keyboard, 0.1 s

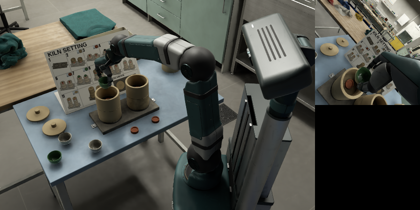R -220 777 1036, 0 100 0, -70 0 72, 30, tips 15 16 124, 15 77 125, 6 45 63. Base. Camera 1006, 0 66 75, 100 0 0

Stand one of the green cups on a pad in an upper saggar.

> f2 x15
